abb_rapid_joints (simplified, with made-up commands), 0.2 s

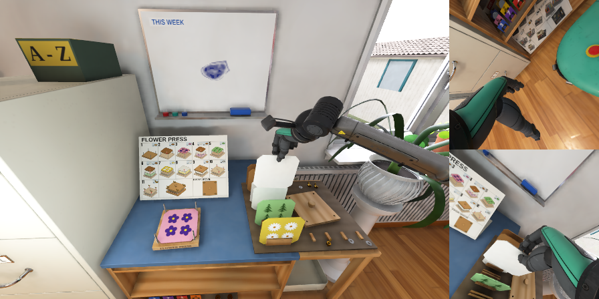R joints 80 58 -64 112 -128 78 -125, 551 -208 1112, 14 1 -99, 99 -5 14, 0, tips 15 40 123, 24 53 125, 6 52 125, -10 42 56, -22 42 51. L joints -15 39 -54 58 -43 -21 100, 50 374 457, -34 19 -92, -94 -2 34, 96, tips 15 12 123, 21 -106 124, 4 -106 125, -13 -107 122, -28 -104 102. Torso joints 311. Base. Head -3 26. Camera 119 -6 1392, 87 -5 -50, -6 -100 0
T_ROB_R: MoveAbsJ [79.9,57.7,-64.4,112.2,-127.5,78.0,-125.5], v10, fine, tool0;
T_ROB_R: g_MoveTo 0.0;
T_ROB_R: Set_thumb [15.0,40.2,123.5];
T_ROB_R: Set_index [23.7,52.7,124.8];
T_ROB_R: Set_middle [6.0,52.4,125.0];
T_ROB_R: Set_ring [-10.1,42.0,56.1];
T_ROB_R: Set_little [-22.0,41.7,51.0];
T_ROB_L: MoveAbsJ [-15.3,39.2,-53.8,57.6,-43.4,-21.0,99.6], v10, fine, tool0;
T_ROB_L: g_MoveTo 96.0;
T_ROB_L: Set_thumb [15.0,12.0,123.1];
T_ROB_L: Set_index [21.1,-105.7,124.2];
T_ROB_L: Set_middle [4.0,-106.2,125.3];
T_ROB_L: Set_ring [-12.5,-106.9,121.5];
T_ROB_L: Set_little [-28.2,-104.4,102.2];
Set_torso [310.5];
Set_base [0.0,0.0,0.0];
Set_head [-3.4,26.3];

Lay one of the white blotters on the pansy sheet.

T_ROB_R: MoveAbsJ [84.7,50.9,-62.5,110.9,-123.3,89.0,-118.0], v300, fine, tool0;
T_ROB_R: Set_thumb [16.0,52.1,119.2];
T_ROB_R: Set_index [22.1,47.8,122.9];
T_ROB_R: Set_middle [5.8,46.4,121.9];
T_ROB_R: Set_ring [-10.6,41.6,56.7];
T_ROB_R: Set_little [-21.7,41.7,50.6];
Set_base [0.1,0.1,0.0];
